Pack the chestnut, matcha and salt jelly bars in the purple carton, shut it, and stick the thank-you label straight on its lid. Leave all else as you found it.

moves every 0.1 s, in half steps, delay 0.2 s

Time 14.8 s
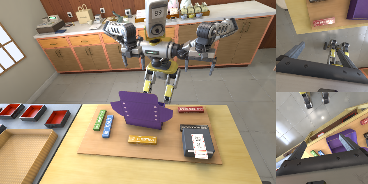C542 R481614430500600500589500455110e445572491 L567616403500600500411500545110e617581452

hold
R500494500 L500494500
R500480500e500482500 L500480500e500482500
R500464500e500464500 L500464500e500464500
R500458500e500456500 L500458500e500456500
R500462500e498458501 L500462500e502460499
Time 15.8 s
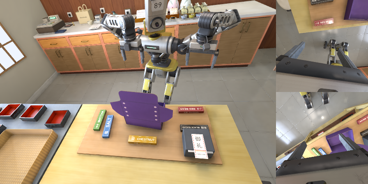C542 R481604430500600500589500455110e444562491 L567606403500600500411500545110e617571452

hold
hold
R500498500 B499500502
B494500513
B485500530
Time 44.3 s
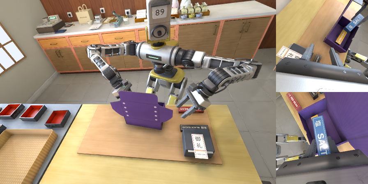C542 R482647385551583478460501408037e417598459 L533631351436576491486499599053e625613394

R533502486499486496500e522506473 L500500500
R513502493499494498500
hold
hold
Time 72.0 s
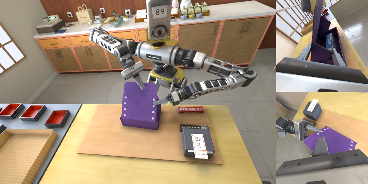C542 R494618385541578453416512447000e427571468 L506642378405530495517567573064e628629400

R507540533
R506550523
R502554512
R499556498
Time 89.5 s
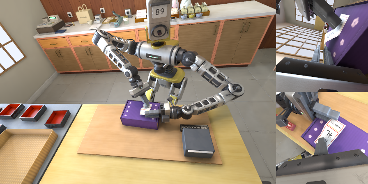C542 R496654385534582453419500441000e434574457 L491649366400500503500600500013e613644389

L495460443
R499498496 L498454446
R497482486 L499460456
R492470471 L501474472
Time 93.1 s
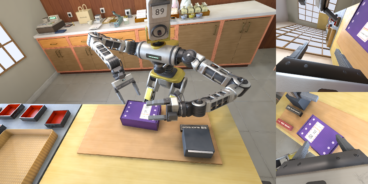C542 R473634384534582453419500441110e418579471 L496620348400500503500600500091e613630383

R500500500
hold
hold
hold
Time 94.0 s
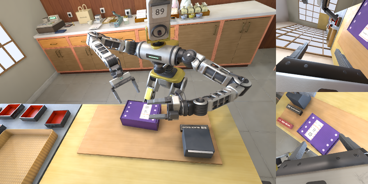C542 R472633385534582454419500441110e418579472 L497619348400500503500600500091e613629384

done
